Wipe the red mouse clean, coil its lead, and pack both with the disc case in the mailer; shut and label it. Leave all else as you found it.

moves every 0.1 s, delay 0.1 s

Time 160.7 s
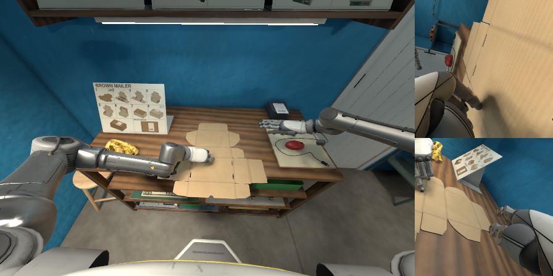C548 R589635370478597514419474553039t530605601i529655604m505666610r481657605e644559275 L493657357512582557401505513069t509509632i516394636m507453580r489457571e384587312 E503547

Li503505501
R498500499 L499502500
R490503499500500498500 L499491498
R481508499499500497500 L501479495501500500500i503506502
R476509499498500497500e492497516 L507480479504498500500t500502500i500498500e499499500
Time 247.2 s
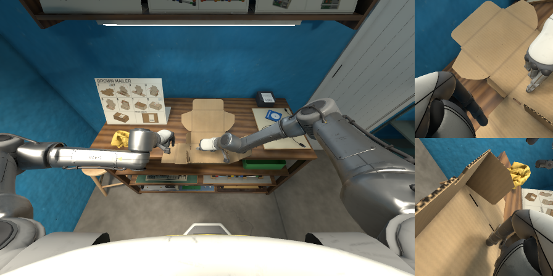C553 R498678366500590544400497508071t509490632i517609635m506547580r489544571e587578326 L453648348500600500473500404016t515472634i516426635m507453580r489457571e364577294 E500552

hold
hold
Ri504489503
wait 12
Ri503489503
hold
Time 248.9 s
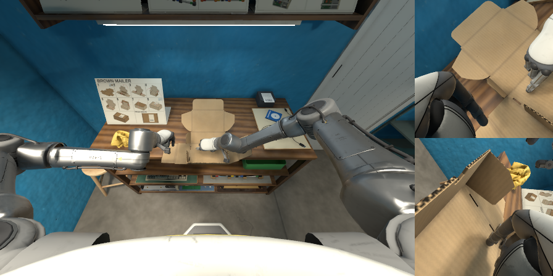C553 R498678366500590544400497508071t509490632i517609635m506547580r489544571e587578326 L453648348500600500473500404016t515472634i516426635m507453580r489457571e364577294 E500552

hold
hold
Ri504490502
hold
Ri504491502
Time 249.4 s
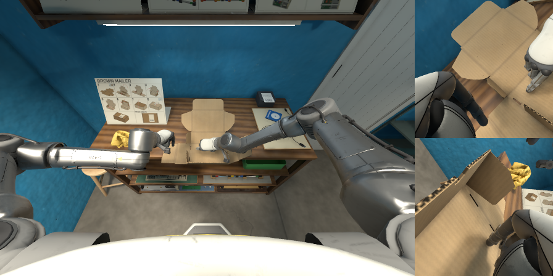C553 R498678366500590544400497507071t509490632i516609635m506547580r489544571e587578326 L453648348500600500473500404016t515472634i516426635m507453580r489457571e364577294 E500552

hold
Ri504489503 Li500499500
Lt498509502i500487500m500499506r500500502
Lt495532501i499462495m498483527r499496519
Lt493549493i504445485m497446541r497467546
Lt493552482i505452480m496415526r494421543
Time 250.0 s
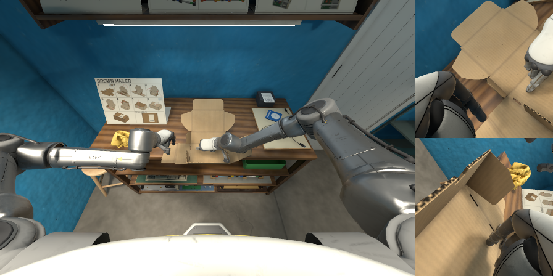C553 R498678366500590544400497507071t509490632i516609635m506547580r489544571e587578326 L453648348500600500473500404036t513483636i516411635m506451590r489457576e364577294 E500552

Lt496538479i508469482m501427507r497412519
Li506484488m503459493r502434493
Lm503482492r504472488
Lr503488493
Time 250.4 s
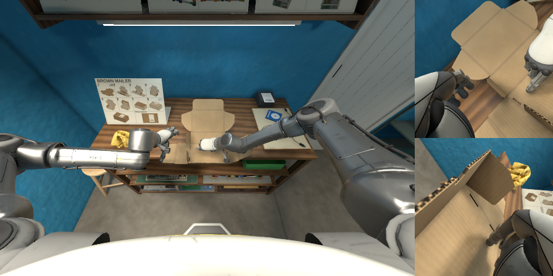C553 R498678366500590544400497507071t509490632i516609635m506547580r489544571e587578326 L453648348500600500473500404104t506537616i523360614m505366617r485368615e364577294 E500552

hold
hold
hold
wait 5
R503507500 L503492508489502508500
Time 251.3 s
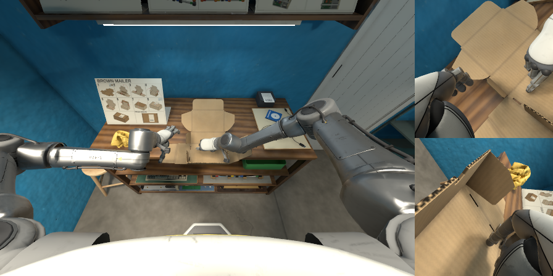C553 R498678366500590544400497507071t509490632i516609635m506547580r489544571e587578326 L453648348500600500473500404104t506539615i525357611m506357612r488357609e364577294 E500552

R503507502499499499500 L505483516478504516500
L508479520474505519500
L508480519474504518500
L506485518476503514500
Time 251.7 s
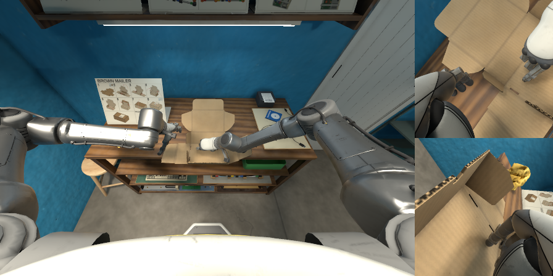C553 R498678366500590544400496507070t509491632i517608636m506547580r489544571e588578326 L453643352482595476472472408104t506539615i525357611m506357612r488356608e374565310 E500552

L505490516481502507500
L502498515492497492500
L499505514503492478500
L495512513508489471500
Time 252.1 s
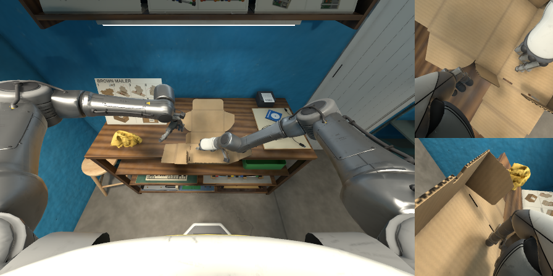C553 R498678366500590544400496507070t509491632i517608635m506547580r489544571e587578326 L455639358475584453473447420104t506539615i525357611m506357612r488356608e384558319 E500552

R502508500500500499500 L495516512508488469500e466524465
L496519512508488469500e471527465
Ri503490502 L497520513508488469500e477531466
L497521513508488469500e483534468
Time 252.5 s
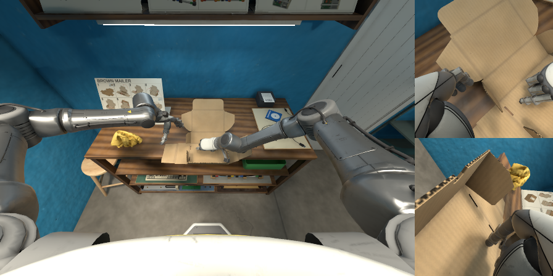C553 R498678366499590544400496507070t509490632i517608636m506547580r489544571e588578326 L456646364520590461468468411104t506539615i525357611m506357612r488356608e371567306 E500552

L498522512508488470500e489535471
R504508501 L499527510507489473500e498533481
Ri502490502 L501532508505491477500e506527493
L503539508503494484500e515534498
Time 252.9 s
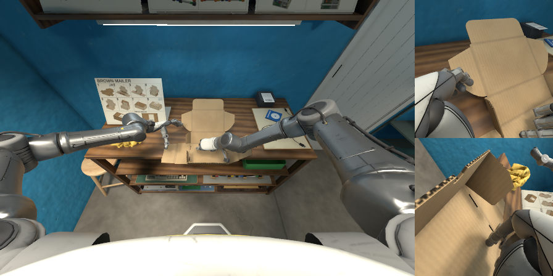C553 R498678366499590544400496507071t509490632i517608635m506547580r489544571e588579326 L457655370560576475474490404104t506539615i525357611m506357612r488356608e367580295 E500552

L506543507501497490500e522549493
L512539504499499491500e527555490
L518530502499499491500
L527517501499499492500
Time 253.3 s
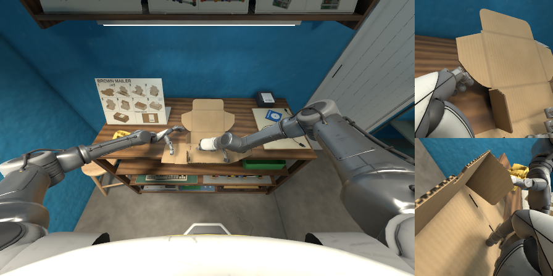C553 R498678366499590544400496506071t509490632i517608635m506547580r489544571e588578326 L460671373575562480477496403104t506539615i525357611m506357612r488356608e375599292 E500552

L532507498499499492500
L525502488499500491500
L514500477500500489500
L508496471500500486500
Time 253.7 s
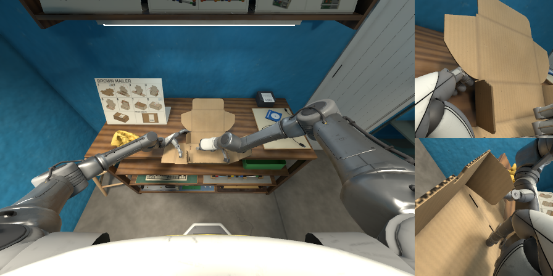C553 R498678366499590544400496506071t509490632i517608635m506547580r489544571e587578326 L471675371583551479477497403104t506539615i525357611m506357612r488356608e383611289 E500552

L506493471500499483500i500501501
L506493477500497482500
L507495483500494483500i501502502
L509497490500490486500
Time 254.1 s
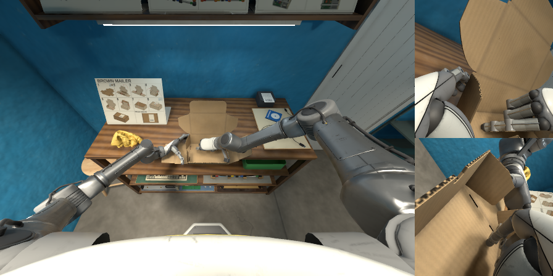C553 R498678366499590544400496506071t509490632i517608635m506547580r489544571e588578326 L474672360593532481480502402104t506539615i524356611m506357612r488356608e386624273 E500552

L509499495499487490500i501503502
L506500500498490491500i501503502e515514485
L502502504498495491500
L503503506498497490500
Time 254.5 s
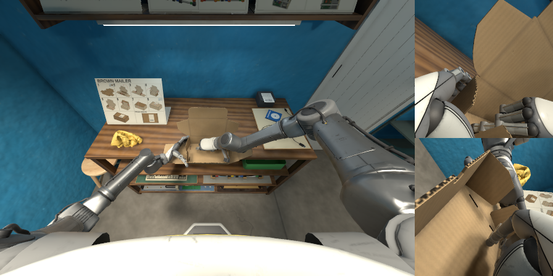C553 R498678366499590544400496506071t509490632i517608635m506547580r489544571e588579326 L476671358599516495495503400104t506540614i525358612m506357612r488356608e392632263 E500552

L503503506498497491500m500502502r500503502
L503503503498498494500t500496503i500499500m500506506r500506506
L504503501500499495500t501492505m500509508r500509508
Lt501491509m500510509r500511509
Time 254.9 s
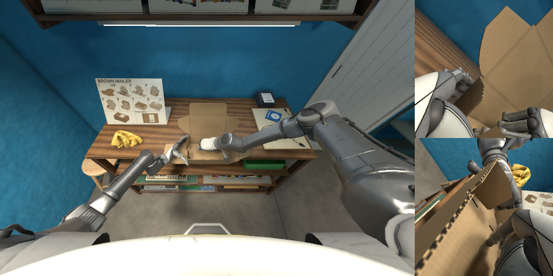C552 R498678367499590545400496506071t509490632i516608635m506547580r489544571e588579327 L476671361600508498498499400104t506540614i525358612m506359614r488359611e396634263 E500552

Lt501490510m500501500r500511509
Lt501489510m500499498r500505504
Lt499498501i500504503m500503501r500501500
Lt499500497i499505503r500500499
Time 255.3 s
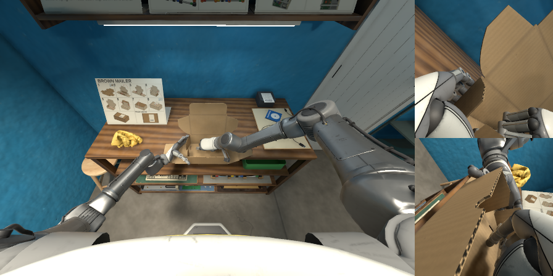C552 R498678367499590544400496506071t509490632i516608635m506547580r489544571e588579327 L476671361600508498498499400104t506534621i525357612m506363618r488368619e396634263 E500552

Lt499500498
Lt500493503i500506505m500507505
Lt500491505m500506504r500501501
Lt500490506
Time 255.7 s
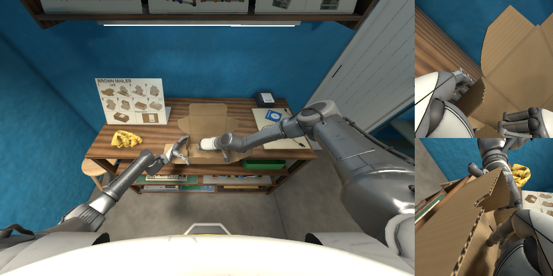C552 R498678367499590544400496506071t509490632i516608635m506547580r489544571e588579326 L476671361600508498498499400104t506537617i525362615m506365620r488367618e396634263 E500552

Lt500491506i500502501m500503502
Lt500492506i500500501r501502501
Lt500492506i500499500
hold
Lt500492505i500501500r500503501
Lt500492505
hold
Lt500492505r500502501
Lt500492505
Lt500492505
Lt500492505
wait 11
R503489501496501499500
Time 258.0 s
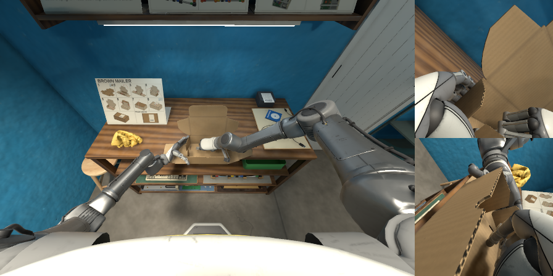C552 R498678367499590544400496506071t509490632i516608635m506547580r489544571e588579326 L476671361600508498498499400104t506535618i525364618m506367623r488368619e396634263 E500552

R504470501493501499500
R508456498493501499500t500499500i501502500 Lt500492505r499503502
R513452491495500499500t499497500i498511498e507445508 Lt500492505m500503501
R517451488496500500500i498512497e513447502 Lt500492505
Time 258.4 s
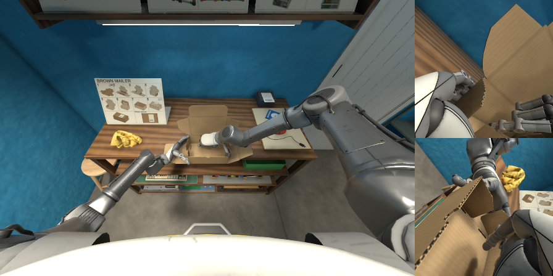C553 R500668365500593538400497507063t509493633i519599637m506547580r489544571e589566329 L476671360600508498498499400104t506535618i525364618m506367623r489368619e395634262 E500552

R521452488495500501500t500498500i498508498 Lr499504502
R527459490495500501500
R533468492495500500500
R541479495496500500500
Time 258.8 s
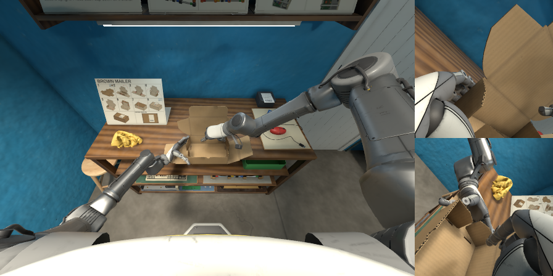C553 R508649361499595533400497507072t509490633i517610635m506547580r489544571e598546327 L477672360600507498498499400104t506535618i525364618m507367623r488368619e396634262 E500552

R548488498496500500500
R553495499496500500500
R554497500495500500500
R554498500495500500500
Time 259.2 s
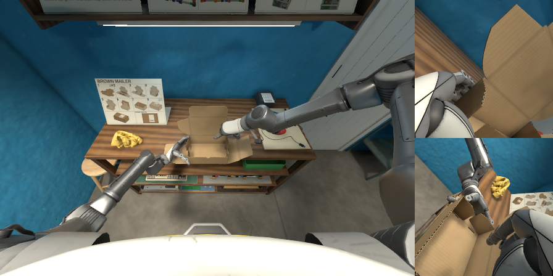C553 R527643359499596527400497507072t509490633i517611635m506547580r489544571e614541317 L476672360600508498498499400104t506535618i525364618m507367623r488368619e396634262 E500552

R554498500496500500500
R554498500496501500500
R553498500496501500500
R553498500496500500500
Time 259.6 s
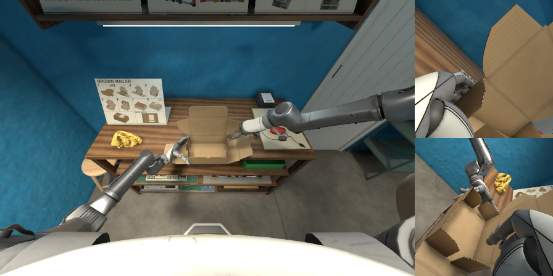C553 R550642359498598522400497508072t509490633i517611635m506547580r489544571e628542304 L476672360600508498498499400104t506535618i525364618m507367623r488368619e396634262 E500552

R553498501496500500500
R553498500496500499500
R549498500496500499500
R530499500
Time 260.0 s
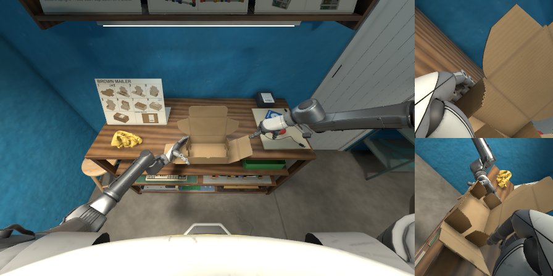C553 R573641358498599516400497508072t509490633i517611635m506547580r489544571e636542293 L476672360600508498498499400104t506535618i525364618m507367623r488368619e396634262 E500552

R510500500 L502502499
hold
hold
Rt501504501i500504499m500500501
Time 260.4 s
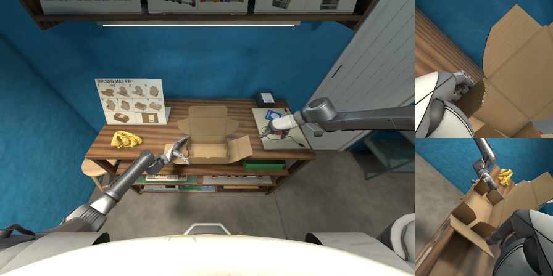C553 R581641358498599514400497508072t509490633i517611635m506547580r489544571e638542291 L476672361600508498498499400104t506535618i525364618m507367623r488368619e396634262 E500552

Rt504530505i503516493m500499516r500499507
Rt511568499i507532482m498531549r499507534
Rt518595478i510536475m497588547r495550557
Rt517585464i509524481m499610515r492606531
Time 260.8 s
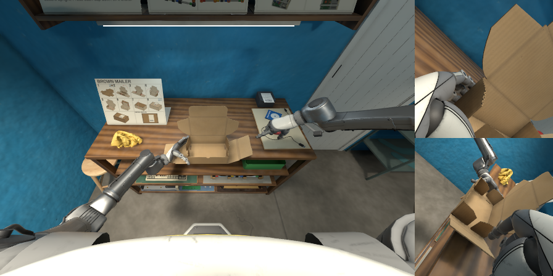C553 R581641358499599514400498508052t513519638i519627628m506548602r489542583e638542291 L476672361600508498498499400104t506535618i525364618m507367623r488368619e396634262 E500552

Rm501583485r494598503
Ri503506493
Rm500511490
Rt501503497m500507493r499508492
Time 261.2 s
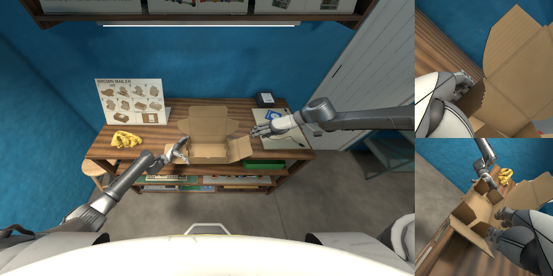C553 R581641358499599514400498508036t530602604i528651608m505658617r482647614e638542291 L476672361600508498498499400104t506535618i525364618m507367623r488368619e396634262 E500552

R499506487500500507500
R498518466501500518500r499505495
R498526451502506520500r500503498
R496528447500516514500
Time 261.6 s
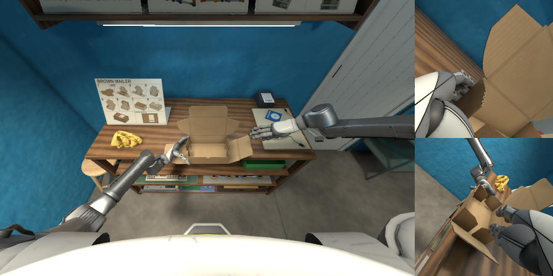C553 R580644352487598514401486508038t530605601i529655604m505665610r481655606e642548284 L477672360600508498498499400104t506535618i525364618m507367623r488368619e396634262 E500552

R494526451498521507500
R493521459498520503500r500500499
R493518465498518502500r500501498
R494517467497517502500r500500499
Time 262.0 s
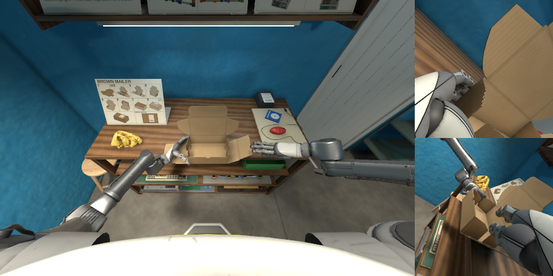C553 R577655333478596517409473533038t531605601i529655604m505665610r481657605e649559264 L476672361600508498498500400104t506535618i525364618m507367622r488368619e396634263 E500552

R494517467497517501500
R494517468498517501500r500499501
R494518469498517501500
R489525472500516503500
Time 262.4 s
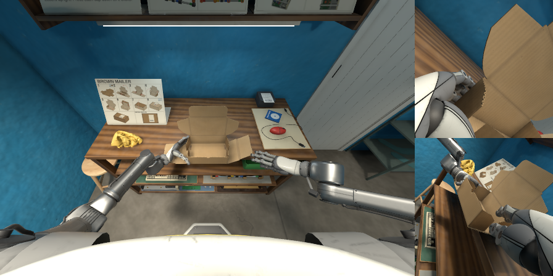C553 R575663319480596518421473555038t531605601i529655604m505665610r481657605e651573242 L476672361600508498498499400104t506535618i525364618m507367622r488368619e396634263 E500552

R483532476503515505500
R478538485506513506500
R474542494509509507500
R471544499511507508500
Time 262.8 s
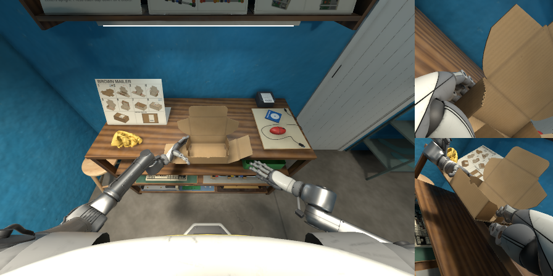C552 R568676310477594525437466570038t531605601i529655604m505665610r481656605e639599217 L476672361600508498498500400104t506535619i525364618m507367622r488368619e396634263 E500552

R472542502510506508500 Lt500493504i500504502r500503502
R480529511507502505500 Lt500493504
R489514522503498502500 Lt500493504i500503502
R496505530500495500500 Lt500493504i500501501r500504502
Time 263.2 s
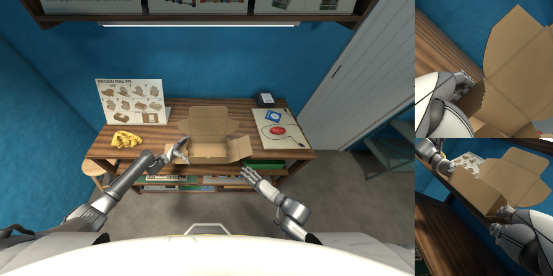C552 R558692313469587539446451568038t531605601i529655604m505665610r481656605e619621209 L476672361600507498498500400104t506534619i525365618m507367623r488368619e397634264 E500552

R499502532499494500500 Lt500493504
R500500533499494500500 Lr500504502
R500499531500494499500 Lt500493505
R500498520500496499500
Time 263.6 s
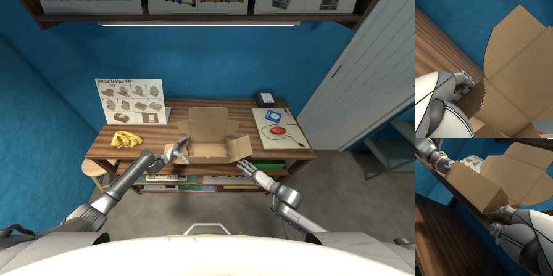C552 R556694326466587536441451564038t531605601i529655604m505665610r481656605e623621226 L476672361600508498498499400104t506535618i525366619m507367623r489369620e396634263 E500552

R501499507500498500500i500500501
Ri500501500 Lt500493504
Lt500493504
Lt500493504
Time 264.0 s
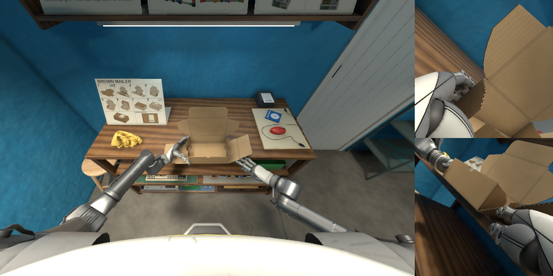C553 R557693331465587535438451561039t531605601i529655605m505665610r481656605e626620234 L476672361600508498498499400104t506534619i525366619m507367623r489369620e396634263 E500552

R499499500i500501498 Lt500493504
R500496505499498499500i500500499 Lt500493504
R503491517498493497500i500501498
R506486527496489496500i500500499
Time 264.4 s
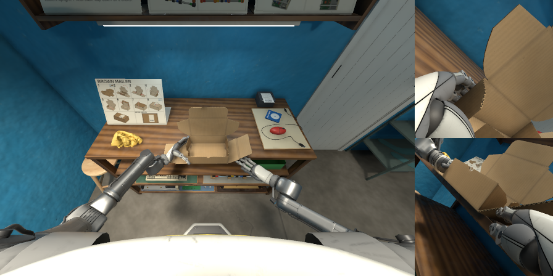C552 R557693332465587534438451561039t531605601i529655605m505665610r481656605e626619235 L476672361600508498498499400104t506534619i525366619m507367623r489368620e396634263 E500552

R506482530495487495500
R503479529495485493500i499500500
R501476526495483492500i500501500
R498474525494481490500
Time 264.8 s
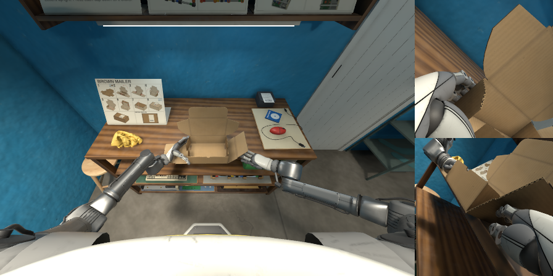C553 R558686343467592523424460551038t531605601i529654605m505665610r481656605e635603262 L476672361600508499499499400104t506534619i525366619m507367623r489368620e396634263 E500552

R495474524494480489500 Lt500493504
R494473521495481491500 Lt500493504
R492470513497482496500 Lt500493504
R492468509499482503500 Lr499504502
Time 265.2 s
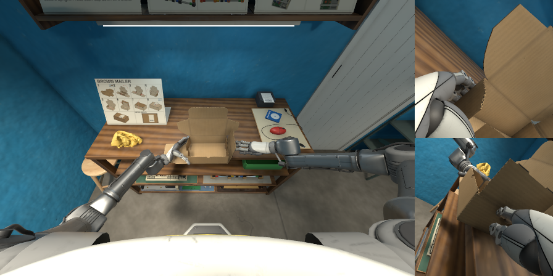C553 R557676353476597509408474530038t531605601i529655604m505664611r481656605e633579291 L476672361600508499499499400104t506534618i525366619m507367623r489368620e396634262 E500552

R496467509500482509500m500502498
R498472507500485511500
R499485504500491506500 Li501501501
R499496501500497502500
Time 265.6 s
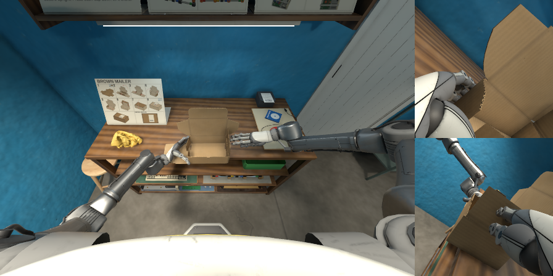C553 R556663356466594503406466507039t531605601i529655604m504666610r481656605e629570299 L476672361600508498499499400104t506534619i525366619m507367623r489368620e396634262 E500552

Lt500493504
Lt500493504
Rm501500499
hold
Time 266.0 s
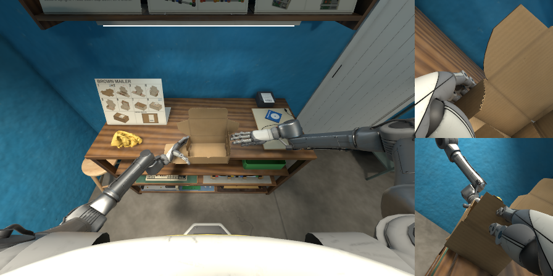C553 R555662357464593502407464504039t531605601i529655604m504666610r481656605e629571300 L476672360600508498498499400104t506534618i526366619m507367623r489368620e396634262 E500552

R499500499m501500500
Rm500500501 Li499500500
R499500499m500501500
Rm500500501
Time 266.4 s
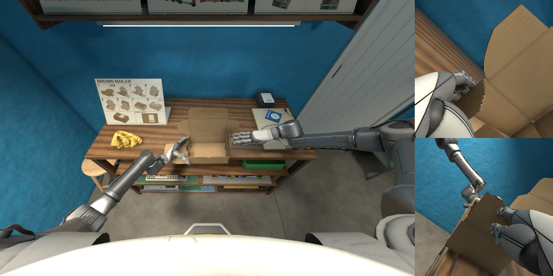C553 R555662357464593502407464504039t531605601i529655604m505666609r481656605e629571300 L476672360600508498498499400104t506534618i526366620m507368623r489368620e396634262 E500552

Rm500500499
hold
Rt498492508i499495505m500498501r500500501
Rt491463528i498485515m501488510r501495506 Li501500500
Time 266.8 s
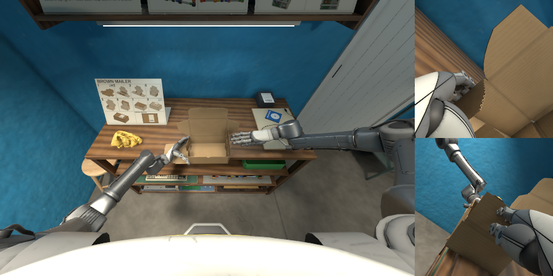C553 R555662357464593502407464504038t531605601i529655604m505665612r481656605e629571300 L476672360600508498498499400104t506534618i525366619m507367623r488368620e396634262 E500552

Rt485426536i497469525m501471518r504484514
Rt482404525i497468522m501456519r506475519
Rt486419506m501469511r506470517 Li499502501r500504502
Ri499485507m501481505r504474512
